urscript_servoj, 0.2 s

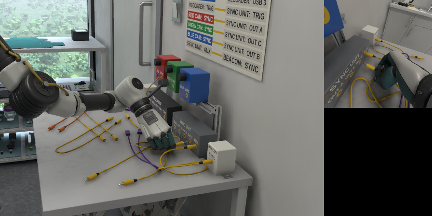R joints 3 40 73 -5 -85 139, 332 -663 10, 30 -33 -90, -70 -71 3, 0, tips 17 38 106, 19 52 108, 7 45 63, -10 43 56, -22 42 51. Torso joints 378. Base. Camera -651 -1069 494, 87 39 -31, 42 -91 3
servoj([0.0509, 0.6928, 1.2753, -0.0947, -1.4846, 2.4250])
rq_move(255)
set_thumb([0.017, 0.038, 0.106])
set_index([0.019, 0.052, 0.108])
set_middle([0.007, 0.045, 0.063])
set_ring([-0.010, 0.043, 0.056])
set_little([-0.022, 0.042, 0.051])
set_torso([0.378])
set_base([0.000, 0.000, 0.0000])

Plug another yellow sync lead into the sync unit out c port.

servoj([0.0600, 0.6906, 1.2641, -0.1000, -1.4756, 2.4162])
set_thumb([0.018, 0.045, 0.102])
set_index([0.020, 0.045, 0.104])
set_ring([-0.011, 0.042, 0.056])
set_little([-0.021, 0.041, 0.051])
set_base([0.000, 0.000, 0.0002])
